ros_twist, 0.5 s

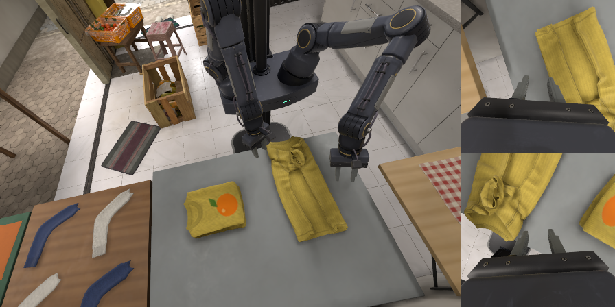R 403 -130 131, 17 9 -98, 54 -84 2, 40. L 601 133 134, 35 0 -94, -39 -91 -15, 39. Base. Camera 866 -241 911, -53 -1 -85, 20 97 -14

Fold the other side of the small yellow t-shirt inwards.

right_twist: {linear: {x: -0.004, y: 0.132, z: -0.019}, angular: {x: 0.09, y: 0.10, z: -0.56}}
right_gripper: {position: 0.040}
left_twist: {linear: {x: 0.000, y: 0.001, z: 0.000}, angular: {x: 0.00, y: 0.00, z: 0.00}}
left_gripper: {position: 0.039}
cmd_vel: {linear: {x: 0.000, y: 0.000}, angular: {z: 0.000}}
